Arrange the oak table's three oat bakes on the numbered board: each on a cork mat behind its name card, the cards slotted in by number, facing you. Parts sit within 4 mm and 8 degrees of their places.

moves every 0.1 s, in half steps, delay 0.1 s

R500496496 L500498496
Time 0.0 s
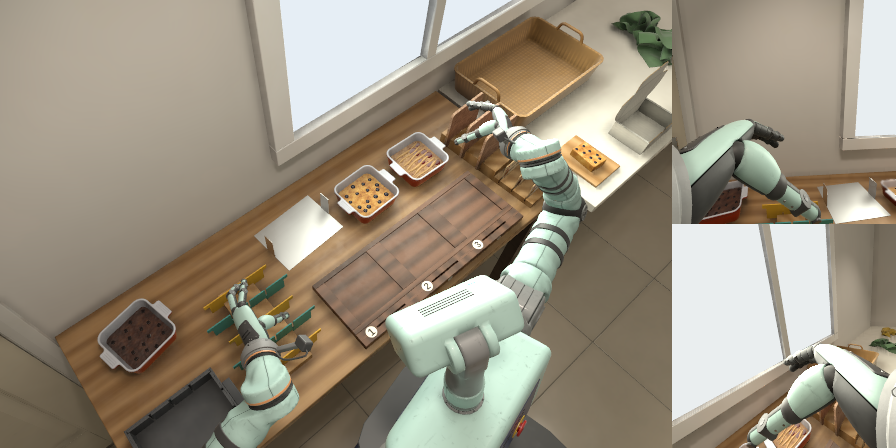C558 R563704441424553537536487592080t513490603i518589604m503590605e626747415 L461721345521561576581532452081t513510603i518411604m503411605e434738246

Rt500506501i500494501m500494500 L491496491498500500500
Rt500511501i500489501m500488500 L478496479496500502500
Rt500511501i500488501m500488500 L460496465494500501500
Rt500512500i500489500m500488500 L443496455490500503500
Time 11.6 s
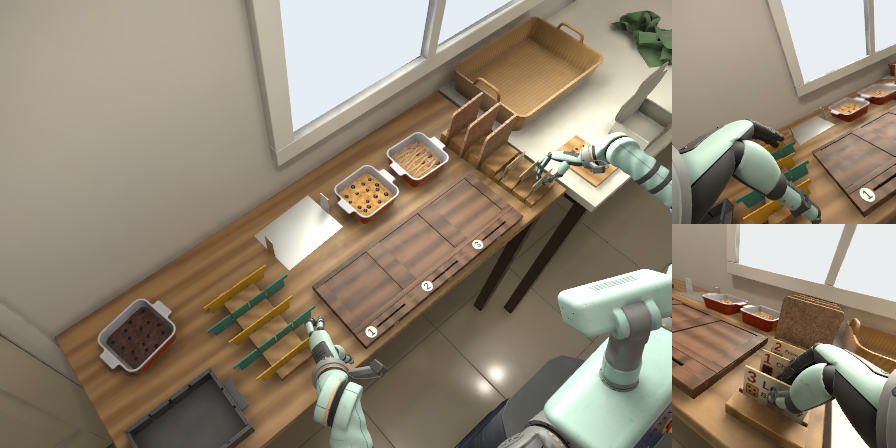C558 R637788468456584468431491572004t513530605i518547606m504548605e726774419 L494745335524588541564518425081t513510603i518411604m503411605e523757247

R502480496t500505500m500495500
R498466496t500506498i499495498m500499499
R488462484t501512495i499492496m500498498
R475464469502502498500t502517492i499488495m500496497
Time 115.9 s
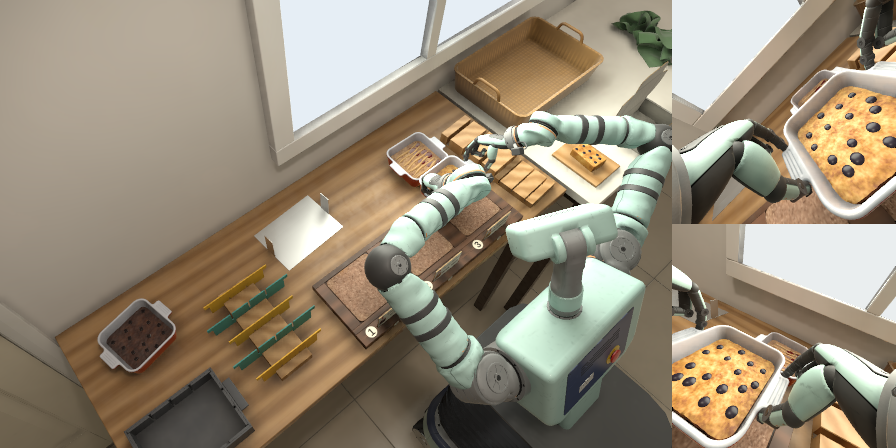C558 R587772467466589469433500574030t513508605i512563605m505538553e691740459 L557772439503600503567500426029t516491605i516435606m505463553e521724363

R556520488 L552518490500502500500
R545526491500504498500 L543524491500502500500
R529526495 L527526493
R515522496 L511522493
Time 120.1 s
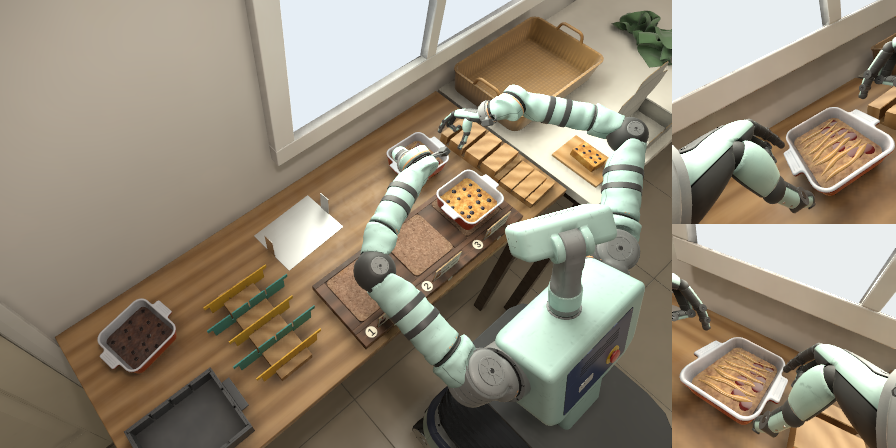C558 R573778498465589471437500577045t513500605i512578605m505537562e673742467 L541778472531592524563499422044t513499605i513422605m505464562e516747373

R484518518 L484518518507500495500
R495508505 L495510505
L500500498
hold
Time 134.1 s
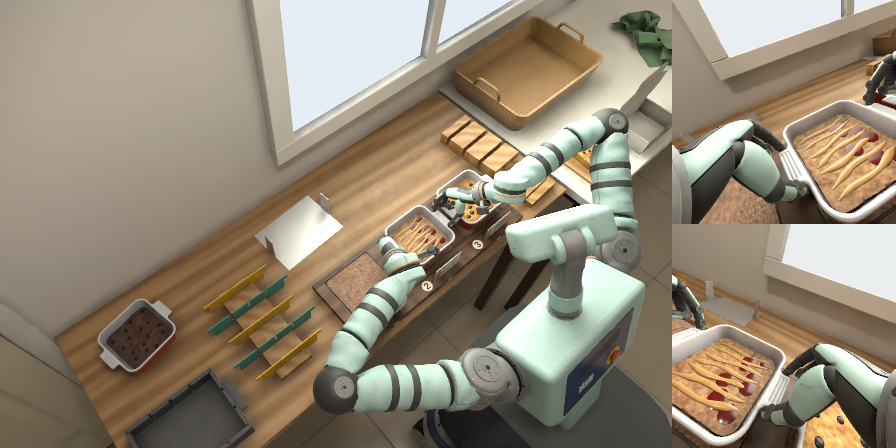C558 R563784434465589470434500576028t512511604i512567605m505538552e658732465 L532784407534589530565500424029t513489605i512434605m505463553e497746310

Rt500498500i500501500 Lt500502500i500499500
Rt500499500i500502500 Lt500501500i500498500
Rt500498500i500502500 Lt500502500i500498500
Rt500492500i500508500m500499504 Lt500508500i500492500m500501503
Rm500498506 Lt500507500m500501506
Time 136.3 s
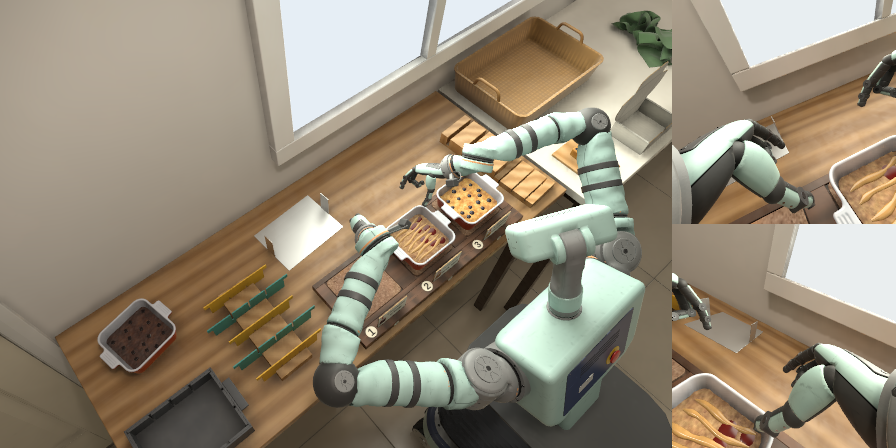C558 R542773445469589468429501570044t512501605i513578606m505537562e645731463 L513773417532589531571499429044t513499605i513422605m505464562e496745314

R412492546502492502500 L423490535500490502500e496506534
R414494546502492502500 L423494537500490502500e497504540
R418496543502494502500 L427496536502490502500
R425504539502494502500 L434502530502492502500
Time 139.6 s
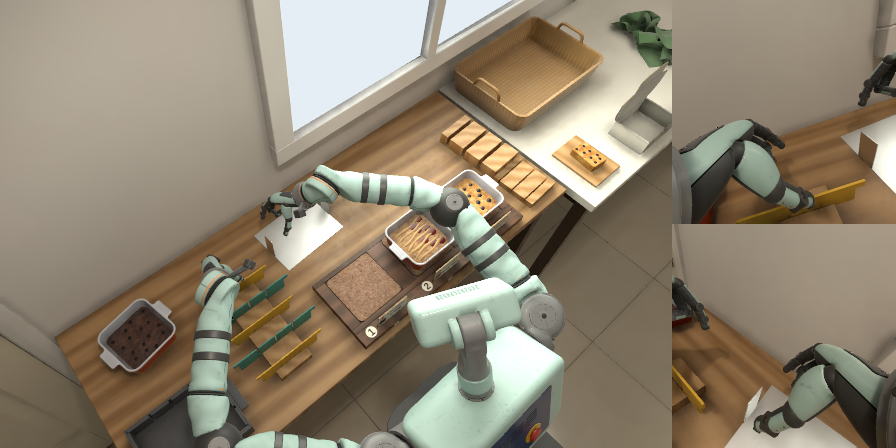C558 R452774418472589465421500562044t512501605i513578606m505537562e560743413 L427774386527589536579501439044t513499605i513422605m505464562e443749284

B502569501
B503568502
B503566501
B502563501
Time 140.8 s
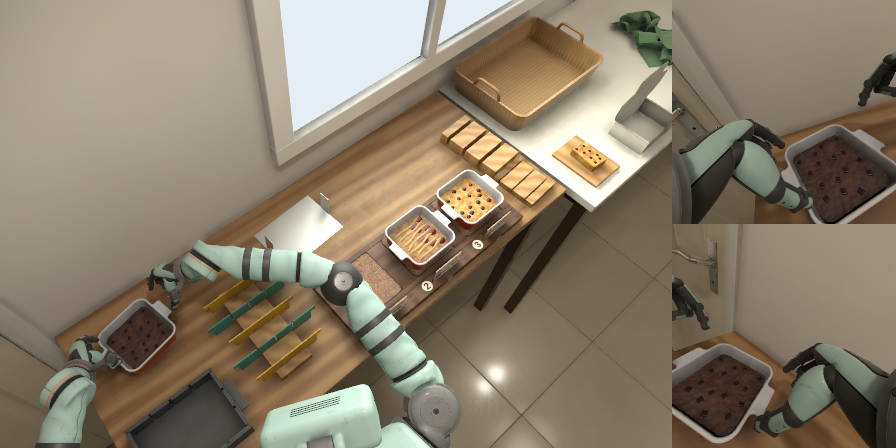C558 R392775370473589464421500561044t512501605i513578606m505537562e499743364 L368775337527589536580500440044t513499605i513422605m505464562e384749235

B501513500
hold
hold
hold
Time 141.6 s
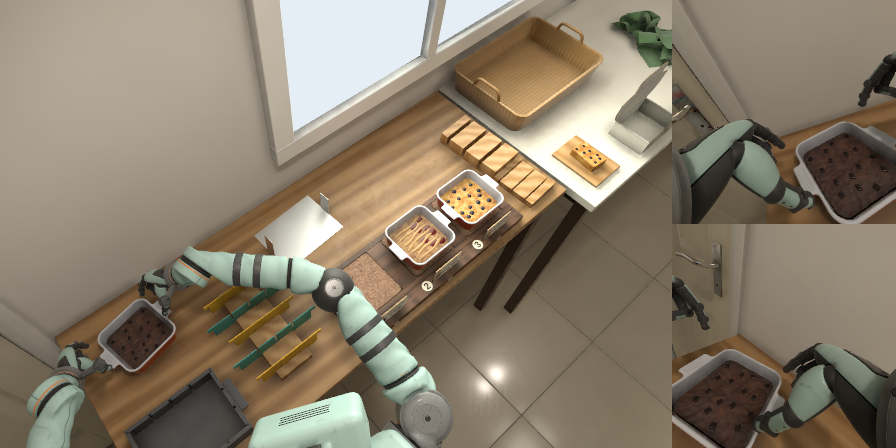C558 R389775367473589464421500561044t512501605i513578606m505537562e494743360 L364775334527589536580500440044t513499605i513422605m505464562e379749230

hold
R505512507 L505512507
R507528511 L503528512
R505538513 L502538514500502500500
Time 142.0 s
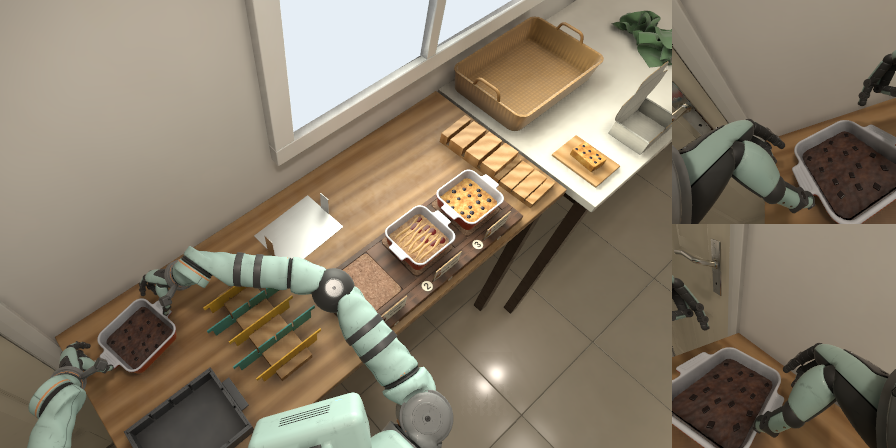C558 R389776368473589464421500561044t512501605i513578606m505537562e494744361 L365776335527589536580501440044t513499605i513422605m505464562e379749231

R505540511 L503540512
R505538505 L503538506
R506534499 L504532500500500500500
R504528498 L502526496
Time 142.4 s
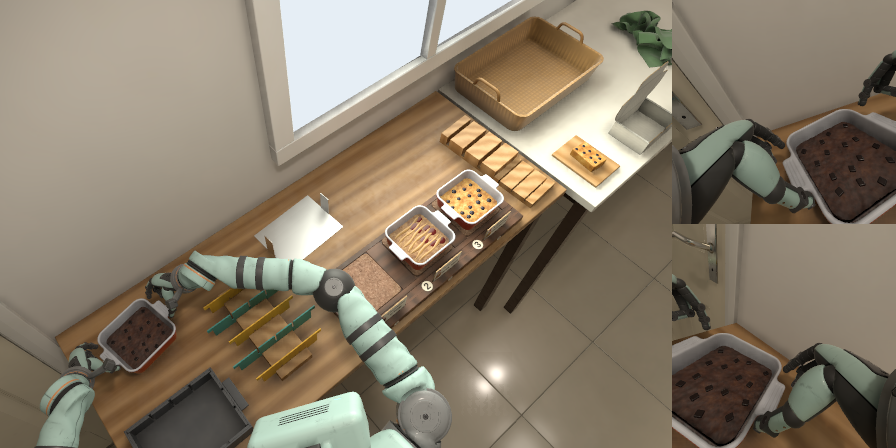C558 R389786370473589464421500561044t512501605i513578606m505537562e495749363 L364786338528589536579500439044t513499605i513422605m505464562e378753233

R504522498 L502520498
R504510498 L502510498
L504500498
hold
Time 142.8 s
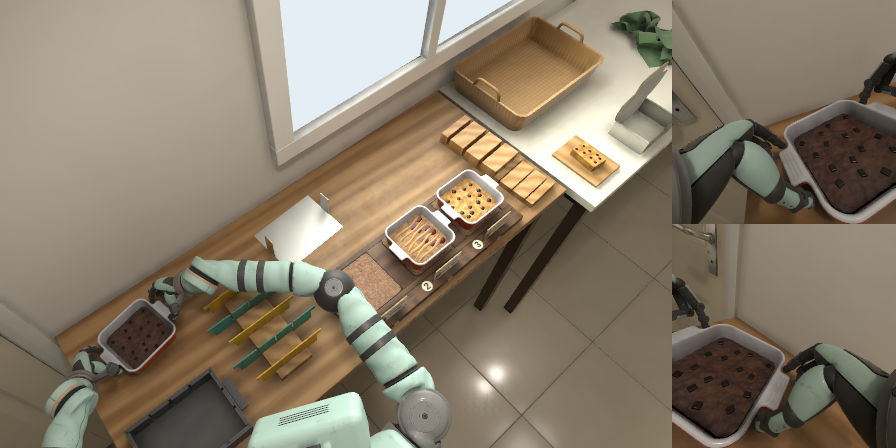C558 R389791370473589464421500561044t512501605i513578606m505537562e495751363 L364790338528589536579500439044t513499605i513422605m505464562e378755232

Rt500502500i500498500 Lt500498500i500503500
Rt500508500i500493500 Lt500493500i500508500
Rt500511500i500489500 L502498500t500489500i500512500
Rt500511500i500489500 Lt500489500i500512500
Rt500509500i500489500 Lt500491500i500510500
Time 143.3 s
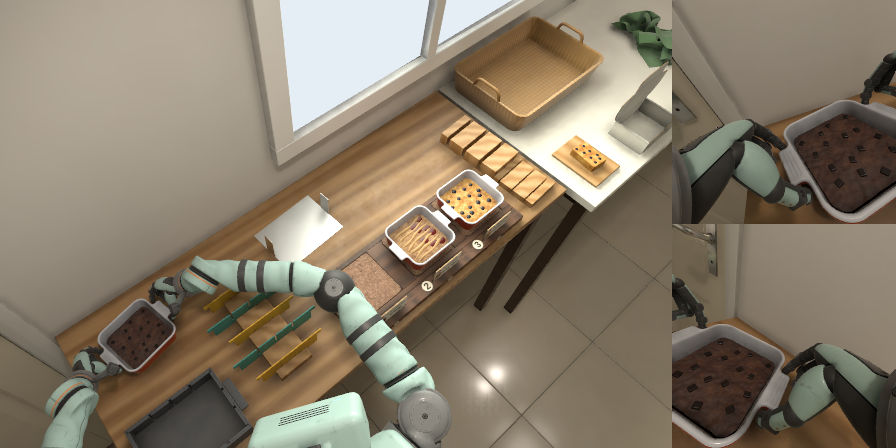C558 R389790370473589464421500561035t512507605i513572606m505537562e495751363 L364791338528589536579500439035t513494605i513429605m505464562e378756232

Rt500498500i500499500 Lt500503500i500501500
Rt501509499i501488498m500500499 Lt501490499i501512498m500500499
Rt502523496i503477495m500500497 Lt502477496i503524494m500500497
Rt503532492i504469491 Lt503468492i504531490
Rm500500497 Lt502469492i503530491m500500497
Rt503534490i503467489m500500497 Lt502466491i503533490m500500497
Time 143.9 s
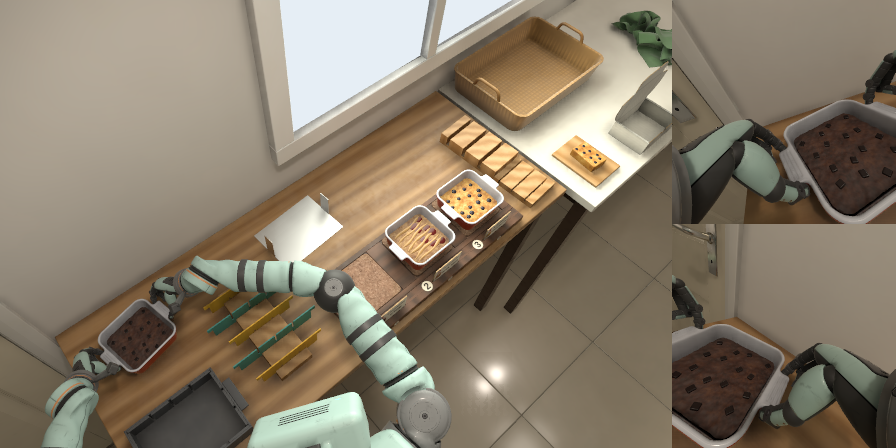C558 R389791370473589464421500561028t513511605i514567605m505537560e495751363 L364791338528589536579500439028t513490605i513434605m505464560e378756232

hold
Rm500500497 Li506532490m500500497
R504494498 L502492498
R504480500 L504476500
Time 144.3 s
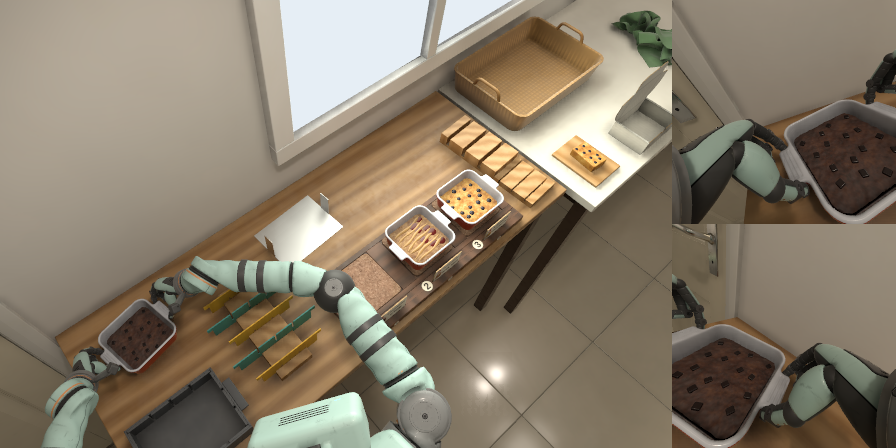C558 R389790370473589464421500561028t512511604i511566605m505537557e495751363 L364791337527589536579500439028t514490605i520434606m505464556e378756232

R506460499i505469490m500500498 L512458501i494533488m500500498
R519448496498502502500 L526448501
R535444494 L536444500t500466490m500499498
R551448498500502500500m500501498 L546448501500506500500t505467491
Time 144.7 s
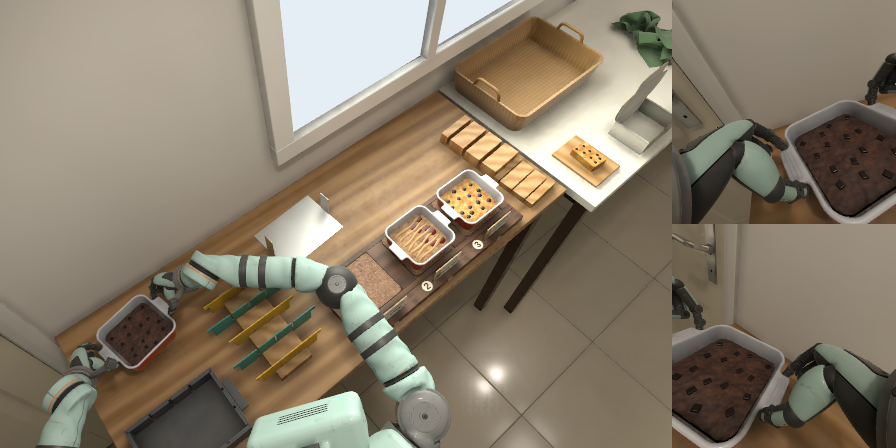C558 R391783370472589464421500562028t511510604i511565605m505537554e497748364 L367783338527589536580500439028t511490605i514434606m505464554e378753233

R564456502500504500500 L558456503500506500500
R574464501500504500500 L566462504500504500500
R582466502500504500500 L572464502500504500500t508466490i504532489m500499499
R589468500500504500500 L580468503500504500500
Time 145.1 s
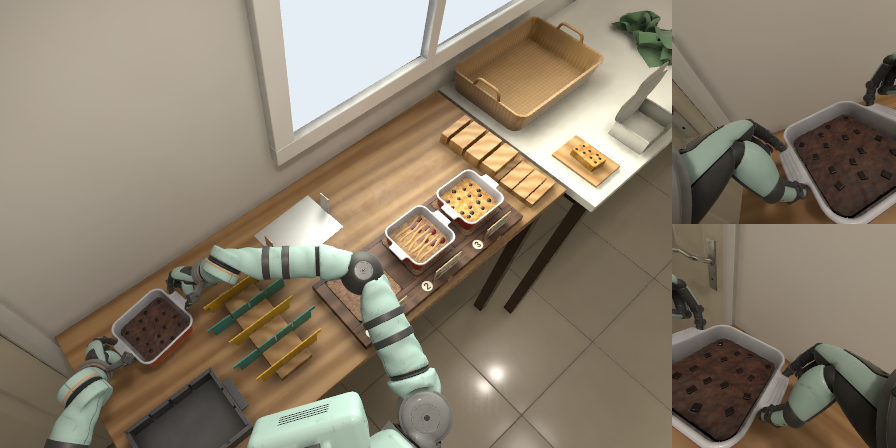C558 R405775370471589465423500563029t512510604i511565605m505538553e509741369 L379775339529589535577500436029t511490605i513434605m505463553e380748234

R591470499500506500500 L584472504500504500500e508476519
R593474497 L588476504500506500500t505467491i498534488
R595476497498504498500 L590478505500506500500
R595478497498506498500 L592478505500506500500
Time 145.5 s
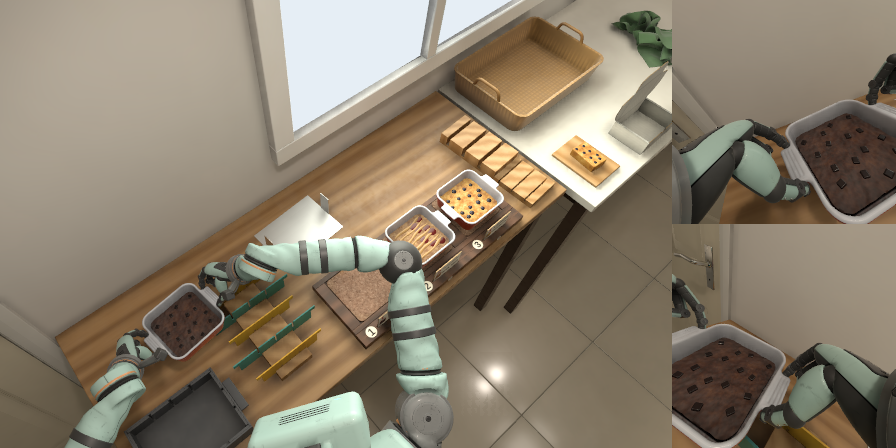C558 R425770370469589466425499566029t511510604i511565605m505538553e529736373 L397770340529589534575500434029t514490605i520434606m505462553e381743237

R595478497 L592478505500508500500
R595476497500504500500 L590476505500508498500
R595476495500504500500 L590476505500506498500t506467491
R593478495500504498500 L590478503500506500500
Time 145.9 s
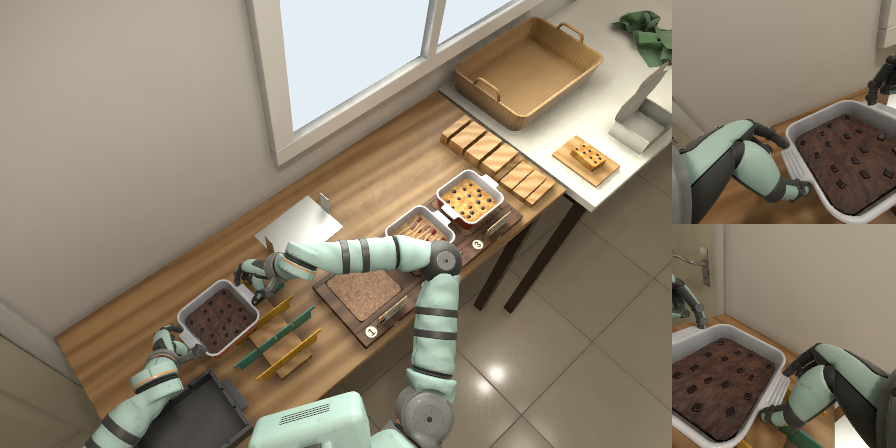C558 R446767370468589467428500570029t511510604i511565605m505538553e549735373 L417766341531589533572500431029t514490605i519434606m505462553e384738243

R591480497500504498500 L588480502500506500500
R587482496500504498500 L582484504500506498500
R583484496500504498500 L578488503500506498500t507466490
R577490495500504500500 L574492503500506500500
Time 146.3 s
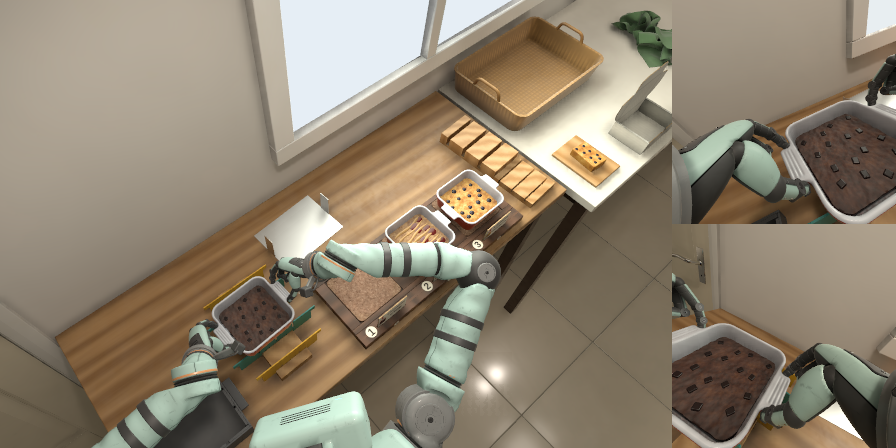C558 R466764371467589469431500572029t511510604i511565605m505538553e568737368 L436763342532589531570500428029t515490605i519434606m505462553e390732252

R573496495500504500500 L570496502
R565506496 L562506501502504498500
R555516494498502498500 L552516500502504498500
R535522494 L532522500
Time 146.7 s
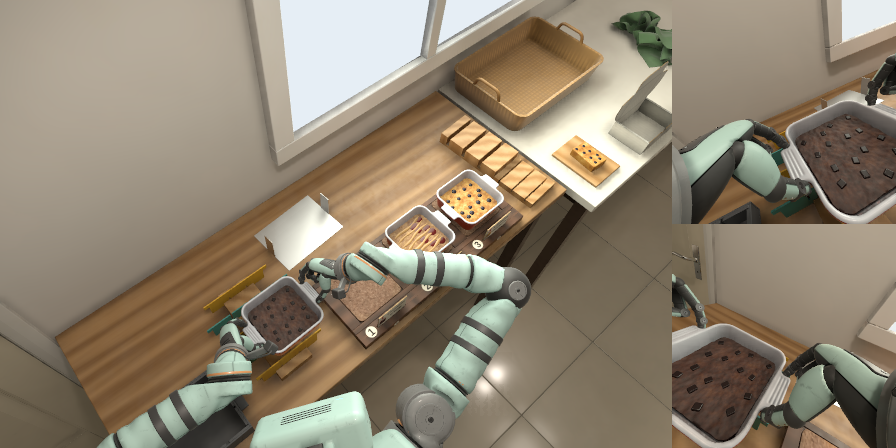C558 R481765371466589470433500574029t511510604i511566605m505538553e583742361 L450765343533589531567500426029t515490605i519434606m505462553e396728260

R515522494 L516522500t508466490
R505510495 L504512498
R501500494
hold
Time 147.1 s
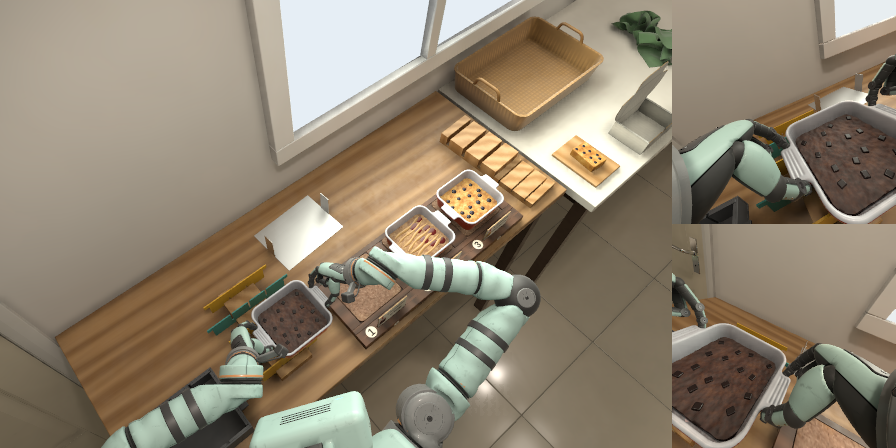C558 R485770371466589469433501575029t511510604i511566605m505538553e588744357 L453769343533589530567500426029t516490605i520434606m505462553e398729264

hold
L502496498500500500500 B500499500
R498494496 B500492500
Lt509466490i498534487 B499480499
B498467498
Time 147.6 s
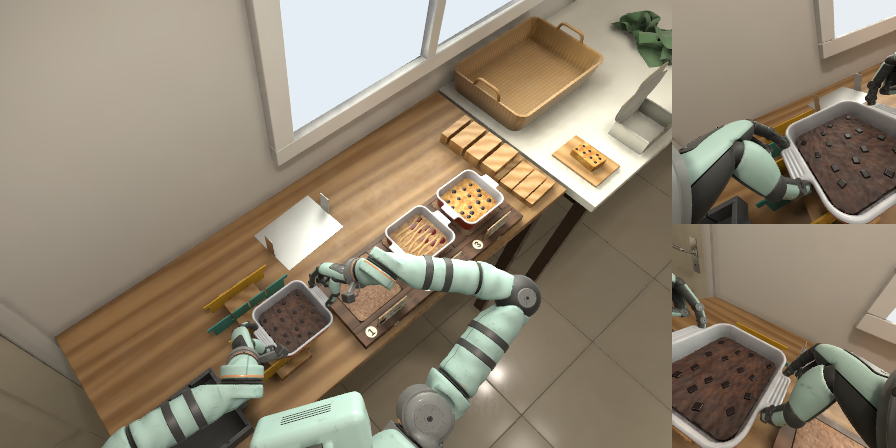C558 R485769371467589469433501575029t511510604i511566605m505538553e589744358 L454769343534589530567500426029t516490605i520434606m505462553e399729265

R512498503500500502500 Li500533488 B497455497
Li505530491 B497446497
B497442497
R500494498 B497442496
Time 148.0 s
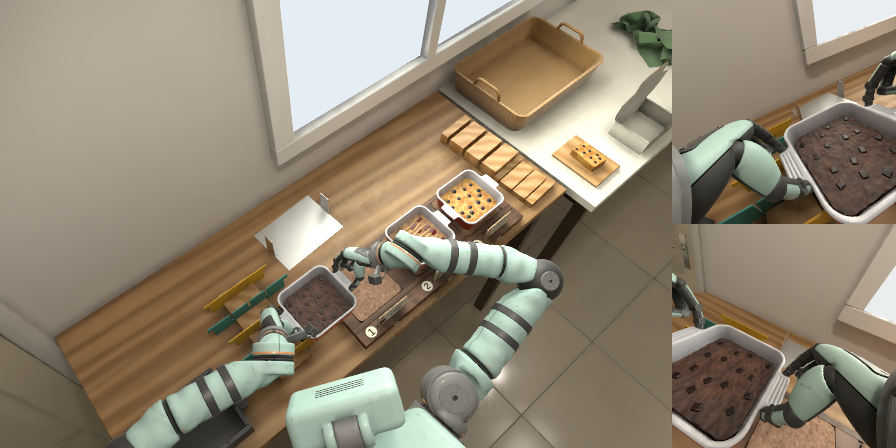C558 R501770383466589470434501575028t511511604i511566605m505538553e605744369 L471769356534589530565500424029t517490605i511435605m505462553e414729278

B497445496
Lt506466490 B498452497
L495494493 B498462498
B499474498
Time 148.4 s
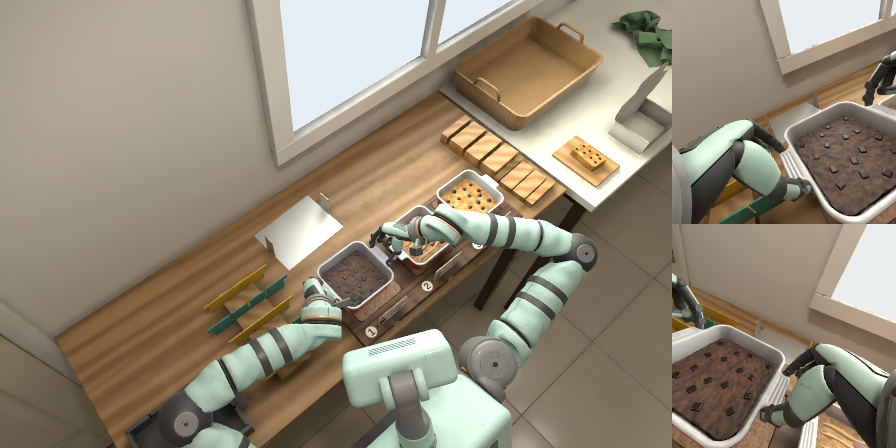C558 R522770399466589469435501576028t511511604i511566605m505538553e625744384 L491769373534589529565500424029t517490605i511435605m505462553e433729293

B499488499
hold
Lt505466490
hold
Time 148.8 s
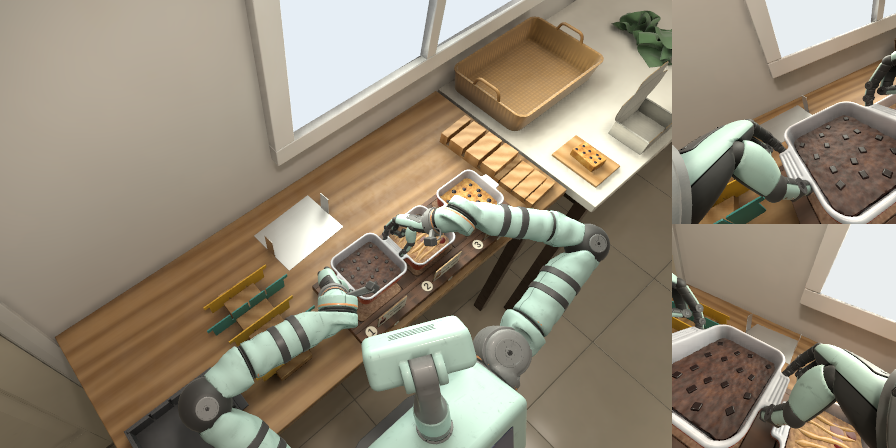C558 R528770403466589470435501576028t512511604i511566605m505538553e631744388 L497769377534589529564500423029t516490605i511435605m505462553e438730297

hold
hold
hold
Lt504466490i505531490
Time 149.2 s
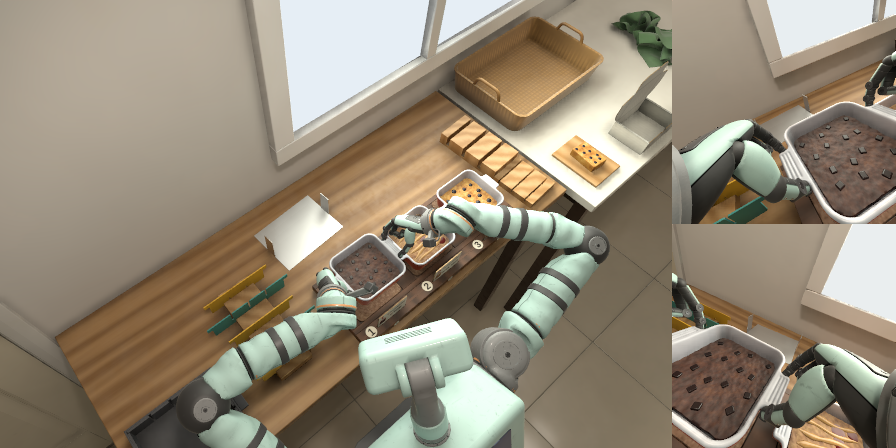C558 R528770403466589470435501576028t512511604i511566605m505538553e631744388 L497769377534589529564500424029t516490605i511435605m505462553e439729298

hold
hold
R500510498 L500510496502500500500
R498526498502500500500 L498528496
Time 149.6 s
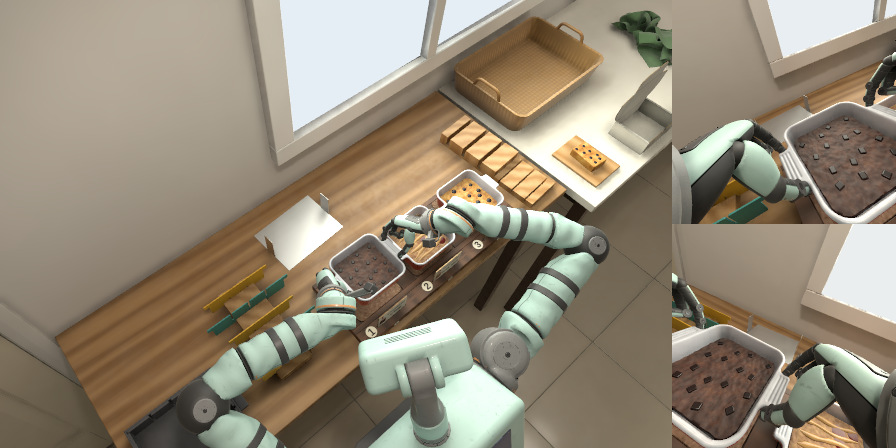C558 R528770403466589470435501576028t512511604i512566605m505538553e631744388 L496769376534589529565500424029t515490605i511435605m505462553e439729298

R496534498 L495538495502498500500
R495538495504500500500 L495540495
R496534496t502534490i505468490 L496536496502498500500t503466491
R500524496 L496526496
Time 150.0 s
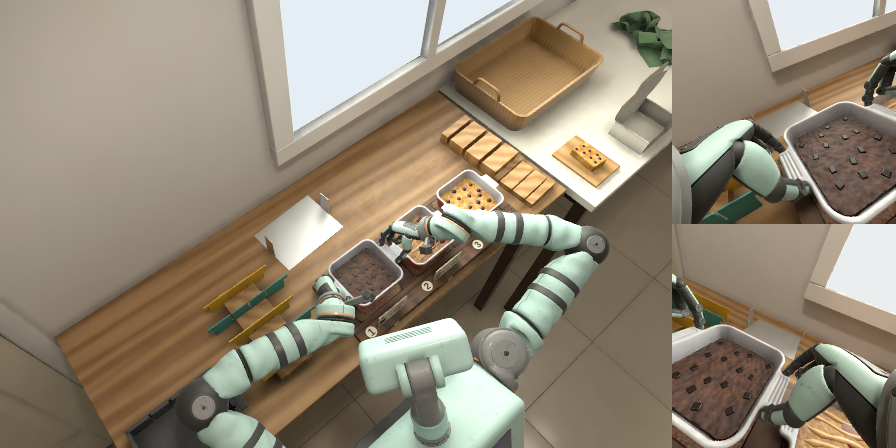C558 R527778403466589471435500576028t512511604i512566605m505538553e631745388 L496778376534589531564502423029t515490605i511435605m505462553e437734299

R500516496 L498516496
R500510496 L500510496
R500506496 L498508496
R500504496t502526495i503475494 L498506498t502474495i504525494
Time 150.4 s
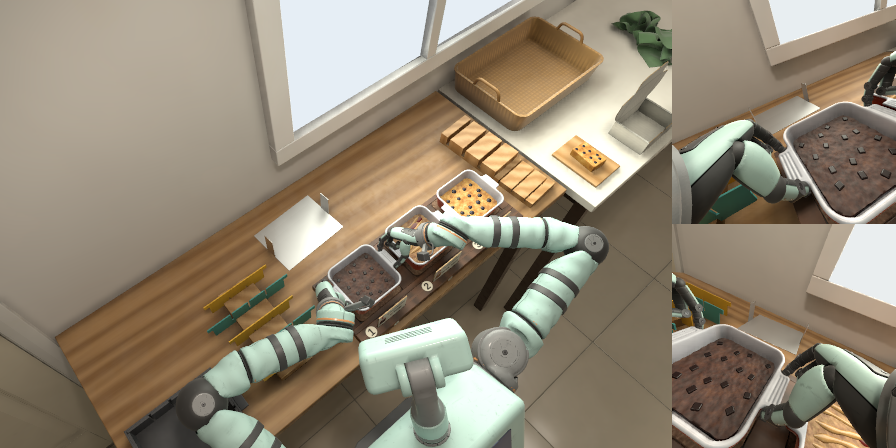C558 R526783403466589472435499576028t511511604i512566605m505538553e631745388 L496783376534589531565502424029t514490605i511435605m505462553e436737301

R500500498t500509499i501491499 Lt500491499i501509499
Rt500499500i500501500 L500498496t500501500i500499500
Rt500499500i500501500 Lt500501500i500499500
Rt500498500i500501500 Lt500502500i500498500
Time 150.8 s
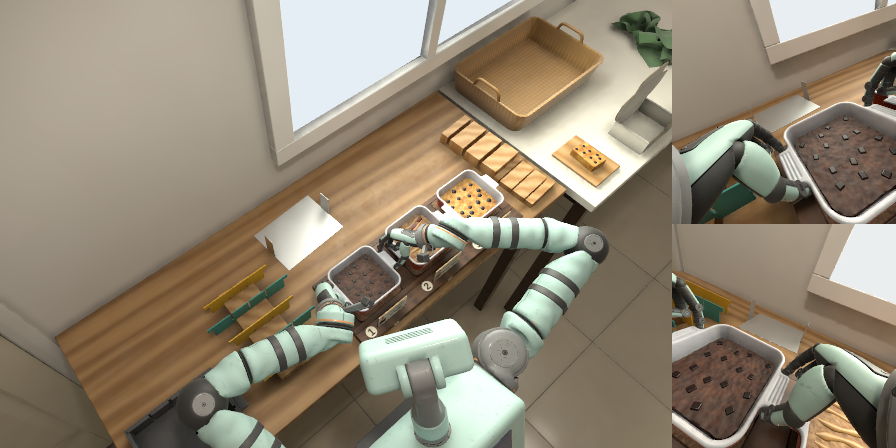C558 R527784403466590472435499576030t512510604i512568605m505538553e631745388 L495784376534589531565502424031t514491605i511434605m505462553e436738301

Rt499498500i500502500 Lt500502500i500498500
Rt500494499i500505500m500500501 Lt500505500i500495500m500501501
R500496496t500492500i500510500m500499505 Lt499507500i500491500m500501505
Rt501495500i501506500m500498506 Lt499505500i501493500
Rm500499506 Lt499501500m500500505
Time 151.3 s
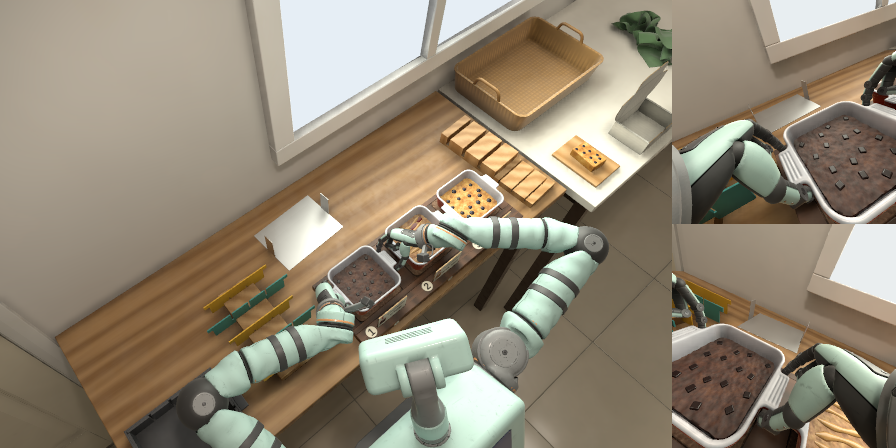C558 R527785403466590472435499576039t512504604i512574605m505537554e631745388 L495785376534589531565502424039t514497605i511428605m505463554e436738301

Rt500501500i500499500m500500505 Li501500500m500500505
Lm500500504
Rt500501500 Lm500500503
Rm500500501 Lm500500502
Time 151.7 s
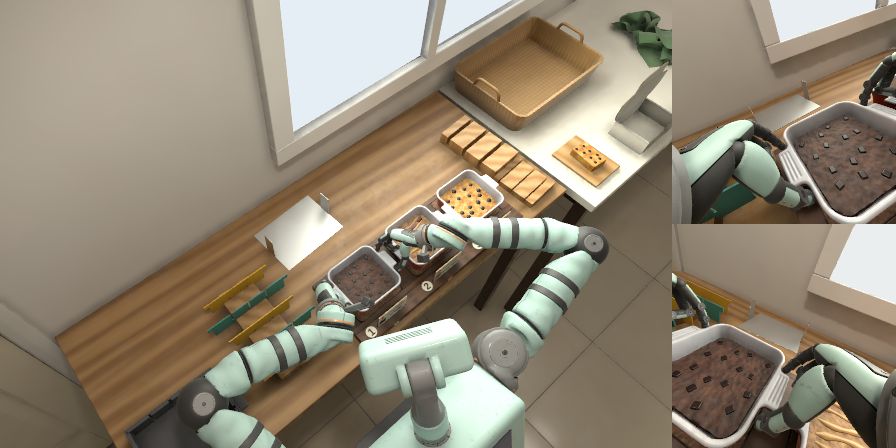C558 R527785403466590472435499576041t512502604i513576605m505536561e631745388 L495785376534589531565502424042t513498605i512424605m505463560e436738301

Rm500500501
hold
hold
R498496496
R496496496 L498498496
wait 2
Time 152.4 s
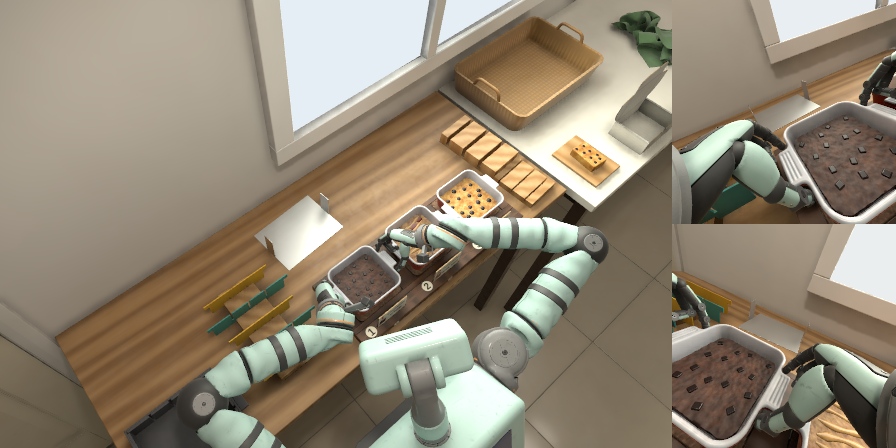C558 R526785403466590472435499576041t512503604i512576605m505537562e631745388 L495785376534589531565502424041t513498605i512424605m505463562e436738301

hold
R500476496 L500474496
R502452496 L500452496
R510436499 L497436488
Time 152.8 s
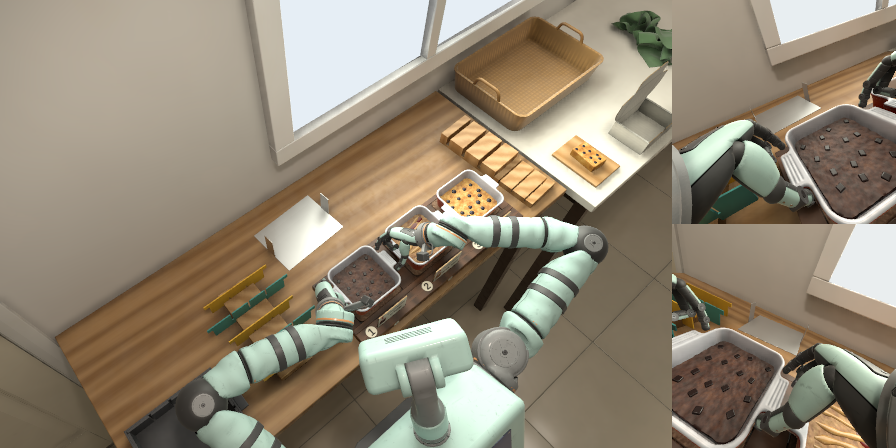C558 R526781403466590472435499576041t512503604i512576605m505537562e631745388 L495781376534589531565502424041t513498605i512424605m505463562e436737300

R520426502t500497500i500503500 L492426479t499503500i500496500
R532422504t500493500i500508500 L486422466t499507500i500492500
R543422507 L481424453
R551426510 L480428447t500504500
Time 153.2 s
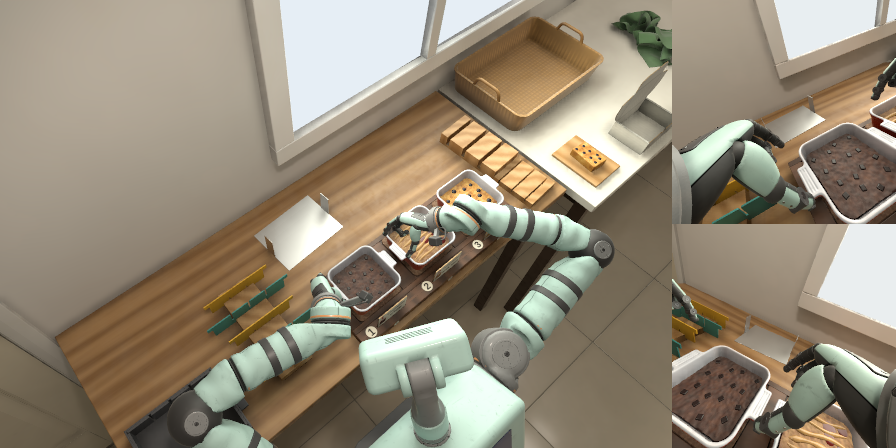C558 R532766404465590472435499576048t512498604i512581606m505537562e633744386 L493766371534589532565502424049t512502605i512418605m505463562e436729293

R549434510 L480434449
R538450506 L484450462
R526466505 L491466475
R512482503 L495482487
